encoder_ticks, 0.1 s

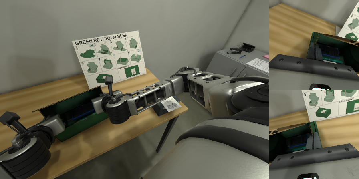R joints 53 40 -85 128 -4 -90 90, 460 -125 979, 87 -5 -50, -8 -100 -4, 2. L joints 60 37 -91 125 -1 -86 92, 469 95 979, 87 -3 -50, -1 -100 3, 2. Torso joints 476. Base. Head -36 45. Camera 106 -48 1351, 57 -42 -71, -59 -81 0
2647,2509,1082,3503,1999,1024,3077,2,2729,2473,1010,3471,2036,1068,3100,2,476,0,0,2048,1638,2560

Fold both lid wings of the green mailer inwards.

2648,2510,1085,3503,2004,1026,3076,0,2728,2475,1013,3472,2041,1071,3101,0,476,0,0,2048,1639,2561
